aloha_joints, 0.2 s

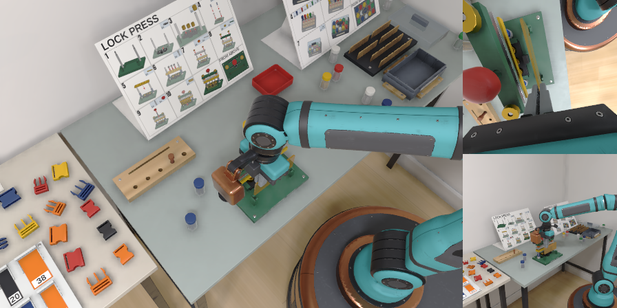R joints -13 -17 122 0 75 -56, 460 96 123, 0 1 -100, -93 36 0, 3. Camera 304 525 949, 26 -47 -84, -88 -48 0
[-0.231, -0.302, 2.126, 0.008, 1.313, -0.975, 0.02]

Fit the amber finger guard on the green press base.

[-0.225, -0.301, 2.136, 0.002, 1.304, -0.980, 0.00]
